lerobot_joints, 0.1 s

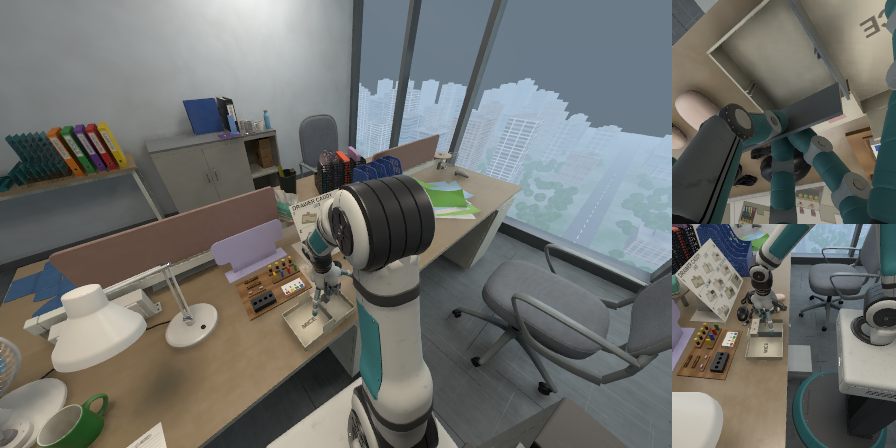R joints 9 13 128 -19 37 -4, 472 -114 860, 5 -20 -98, 99 16 2, 2, tips 0 -9 146, 97 -32 141, 7 7 147, -6 6 148, -97 -31 141. Torso joints 589. Base. Camera 16 141 1550, 68 -42 -60, -52 -85 0
{"j1.pos": 9.2, "j2.pos": 12.6, "j3.pos": 127.5, "j4.pos": -18.6, "j5.pos": 36.6, "j6.pos": -3.6, "grip.pos": 1, "thumb_x.pos": 0.0, "thumb_y.pos": -9.2, "thumb_z.pos": 145.9, "index_x.pos": 97.0, "index_y.pos": -31.9, "index_z.pos": 140.5, "middle_x.pos": 6.5, "middle_y.pos": 6.5, "middle_z.pos": 146.7, "ring_x.pos": -6.0, "ring_y.pos": 6.4, "ring_z.pos": 147.8, "little_x.pos": -97.5, "little_y.pos": -31.5, "little_z.pos": 140.7, "t1.pos": 589.1, "forward.pos": 0.0, "left.pos": 0.0, "turn_left.pos": 0.0}

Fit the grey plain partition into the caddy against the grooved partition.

{"j1.pos": 11.1, "j2.pos": 14.3, "j3.pos": 129.8, "j4.pos": -21.0, "j5.pos": 32.6, "j6.pos": -3.0, "grip.pos": 0, "thumb_x.pos": 0.0, "thumb_y.pos": -5.4, "thumb_z.pos": 144.1, "index_x.pos": 97.0, "index_y.pos": -32.0, "index_z.pos": 140.5, "middle_x.pos": 2.8, "middle_y.pos": 3.2, "middle_z.pos": 144.1, "ring_x.pos": -1.4, "ring_y.pos": 2.3, "ring_z.pos": 144.5, "little_x.pos": -97.4, "little_y.pos": -31.3, "little_z.pos": 140.5, "t1.pos": 589.1, "forward.pos": -0.1, "left.pos": -0.1, "turn_left.pos": 0.0}
